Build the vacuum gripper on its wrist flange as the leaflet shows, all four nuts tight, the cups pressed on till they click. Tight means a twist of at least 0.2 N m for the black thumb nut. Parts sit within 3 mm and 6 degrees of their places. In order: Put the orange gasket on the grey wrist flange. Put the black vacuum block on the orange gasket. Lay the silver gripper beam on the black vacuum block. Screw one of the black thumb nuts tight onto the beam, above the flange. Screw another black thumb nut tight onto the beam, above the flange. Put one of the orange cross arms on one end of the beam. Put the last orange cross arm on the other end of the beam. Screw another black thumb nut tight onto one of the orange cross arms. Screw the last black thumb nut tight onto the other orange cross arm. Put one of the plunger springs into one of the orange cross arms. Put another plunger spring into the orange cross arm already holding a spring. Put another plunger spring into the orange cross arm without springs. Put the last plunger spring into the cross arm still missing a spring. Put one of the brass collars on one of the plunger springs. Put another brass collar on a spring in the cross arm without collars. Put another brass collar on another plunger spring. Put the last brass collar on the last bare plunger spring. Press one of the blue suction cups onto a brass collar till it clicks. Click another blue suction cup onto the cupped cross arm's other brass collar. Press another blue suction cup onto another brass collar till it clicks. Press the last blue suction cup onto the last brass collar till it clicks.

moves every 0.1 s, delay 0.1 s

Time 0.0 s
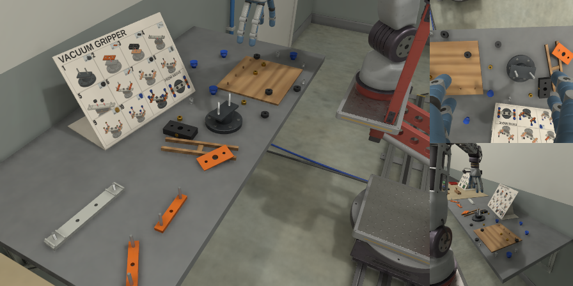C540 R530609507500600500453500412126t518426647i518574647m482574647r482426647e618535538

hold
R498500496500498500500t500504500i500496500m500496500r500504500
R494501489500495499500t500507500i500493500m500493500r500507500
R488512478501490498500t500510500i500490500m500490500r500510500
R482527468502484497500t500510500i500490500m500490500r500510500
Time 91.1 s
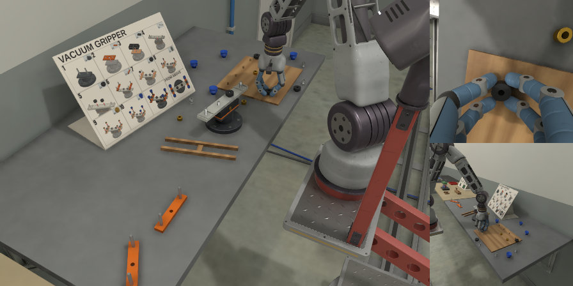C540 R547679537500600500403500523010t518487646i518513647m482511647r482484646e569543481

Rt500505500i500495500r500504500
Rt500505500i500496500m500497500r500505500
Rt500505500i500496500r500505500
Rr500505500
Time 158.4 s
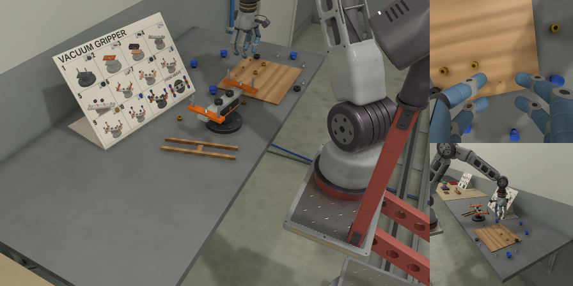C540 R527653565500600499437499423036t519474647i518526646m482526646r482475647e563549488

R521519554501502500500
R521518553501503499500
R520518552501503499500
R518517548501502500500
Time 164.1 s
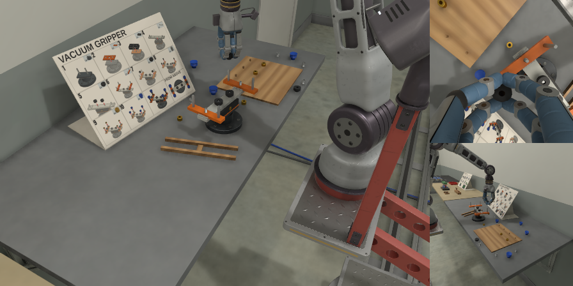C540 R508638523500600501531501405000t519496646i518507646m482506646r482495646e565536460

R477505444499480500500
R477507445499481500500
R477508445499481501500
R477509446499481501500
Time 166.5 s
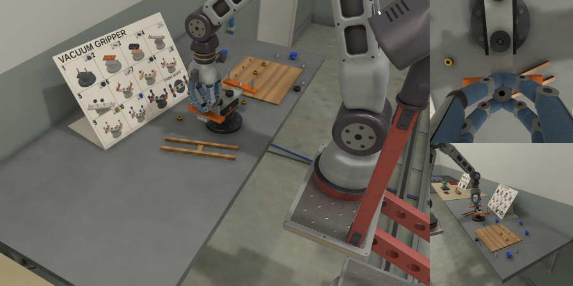C540 R492654477500600500580500440000t519496646i518507646m482506646r482495646e560534445

hold
hold
R499500500500524500500t500513493i500480489m500481490r500520489
R499501500500549500500t500514493i500479489m500480489
R500501500500560500500t500514492i500478488r500521488
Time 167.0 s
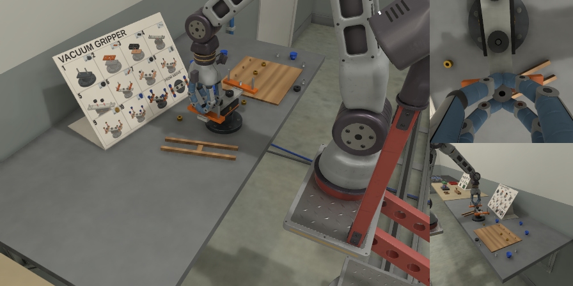C540 R492655477500600500572500430000t519496646i518507646m482506646r482495646e559534446

R500500500500561500500
R499500500500561501500
R499500499500561501500m500479489
R499500499500561500500
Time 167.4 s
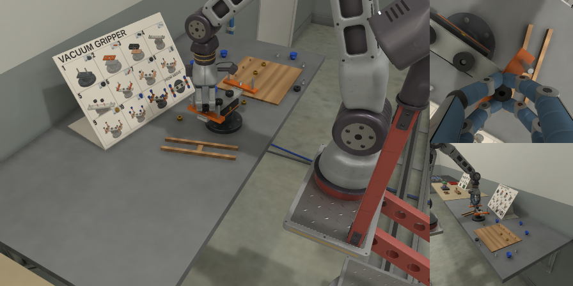C540 R492655477500600500492500400000t519497646i518507646m482506645r482496646e559534446

R499500500500560500500
R499500500500560500500
R499500500500561501500
R499500500500561501500
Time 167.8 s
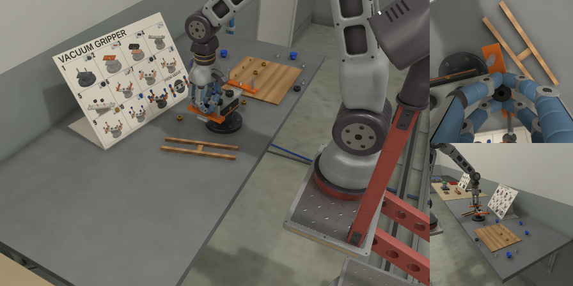C540 R492655477500600500418500443000t519496646i518507646m482506645r482495646e559534446

R500500500500560501500
R499500500500560500500
R499500500500561500500
R499500500500561500500
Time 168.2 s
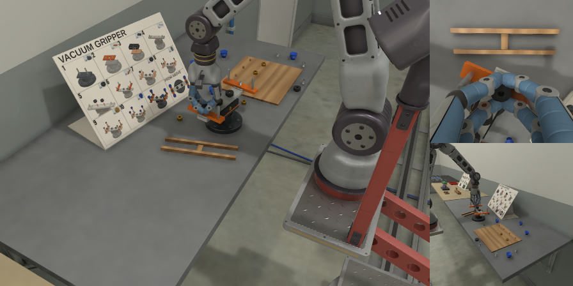C540 R492655477500600500404500527000t519496646i518507646m482506645r482495646e559534445

R500500500500560501500
R500500500500560501500
R499500499500561500500
R499500499500561500500
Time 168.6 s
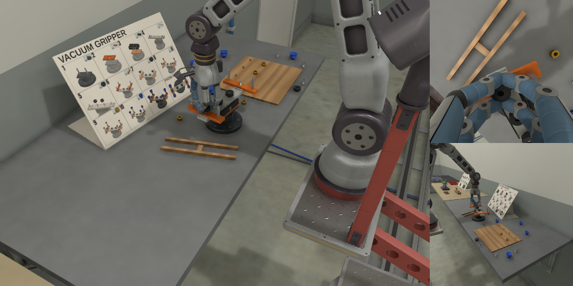C540 R492655477500600500460500592000t519496646i518507646m482506646r482495646e559534446

R499500500500561501500
R499499500500560501500
R499499500500560500500
R499500500500561500500
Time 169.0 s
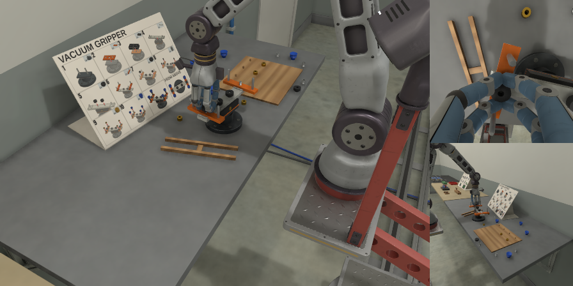C540 R492655477500600500545500589000t519497645i518507646m482506646r482496646e559534446

R499500500500557500500
R499499500500536500500
R499499500500514500500
hold
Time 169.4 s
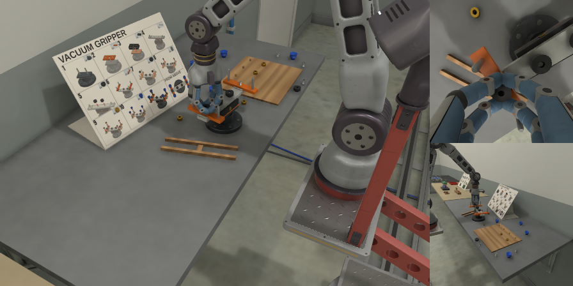C540 R492655477500600500593500537000t519497645i518507646m482506646r482496646e559534446

hold
R499500500500498501500t499514493i500479489m500480489
R499498500500496501500t499509495i500485492m500486492r500514492
R499491500500490500500t499499499i500496498m500497498r500502498
